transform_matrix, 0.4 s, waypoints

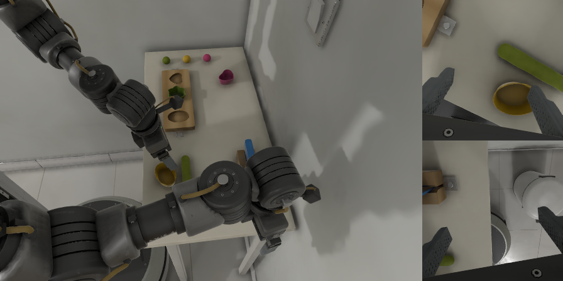R 499 -250 101, 0 0 -100, 0 -100 0, 110. L 365 10 65, 24 2 -97, 9 -100 0, 94. Base. Camera 336 -405 691, 20 54 -82, 95 -32 2
right matrix: 1.000 0.000 0.000 0.499 0.000 -1.000 0.000 -0.250 0.000 0.000 -1.000 0.101; gripper: 0.110
left matrix: 0.968 0.086 0.237 0.365 0.084 -0.996 0.018 0.010 0.238 0.002 -0.971 0.065; gripper: 0.094
base: 0.000 0.000 0.000

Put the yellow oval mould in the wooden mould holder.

right matrix: 1.000 0.000 0.000 0.500 0.000 -1.000 0.000 -0.250 0.000 0.000 -1.000 0.101
left matrix: 0.950 0.242 0.199 0.348 0.238 -0.970 0.044 -0.037 0.204 0.006 -0.979 0.065; gripper: 0.093
base: 0.000 0.000 -0.001
